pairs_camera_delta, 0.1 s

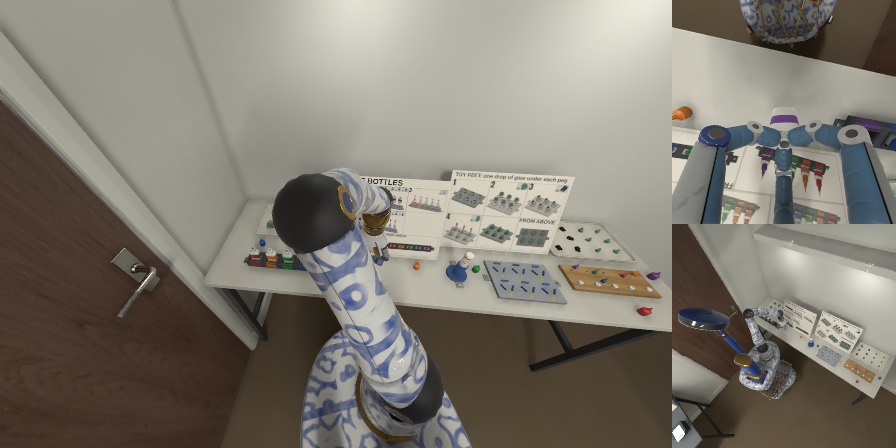R 108 116 743, 1 69 72, -91 -30 29, 9, tips 0 -12 132, 12 6 131, -10 6 132. Base. Camera 1509, 0 -69 -73

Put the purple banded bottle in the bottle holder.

position x=-51 y=-13 z=+5 rotation rx=+0.0 ry=+1.8 rz=+2.6 grip=-9 thumb thumb_x=+0 thumb_y=+8 thumb_z=-6 index index_x=-12 index_y=-7 index_z=-9 middle middle_x=+12 middle_y=-7 middle_z=-9 | base forward=+0 left=+0 turn_left=+0.0
